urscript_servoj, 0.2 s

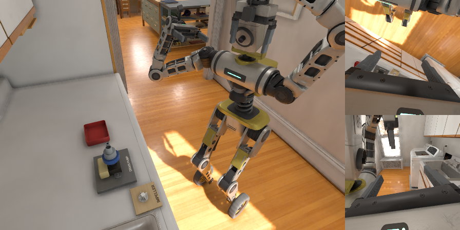R joints 60 39 16 136 -65 80 9, 250 -136 393, 25 97 -7, 96 -23 17, 110. L joints 168 24 -112 81 -22 115 -122, 256 114 437, 0 0 -100, 0 100 0, 110. Torso joints 405. Base. Camera 883 476 665, -51 -60 -61, -77 64 1
servoj([1.0406, 0.6782, 0.2775, 2.3756, -1.1307, 1.4015, 0.1582]) # right
rq_move(0) # right
servoj([2.9310, 0.4134, -1.9621, 1.4050, -0.3887, 2.0097, -2.1231]) # left
rq_move(0) # left
set_torso([0.405])
set_base([0.000, 0.000, 0.0000])

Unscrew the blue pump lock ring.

servoj([1.0346, 0.6745, 0.2719, 2.3679, -1.1362, 1.4035, 0.1478]) # right
servoj([2.9217, 0.4086, -1.9649, 1.3960, -0.3938, 2.0103, -2.1299]) # left
set_base([0.013, 0.000, -0.0077])
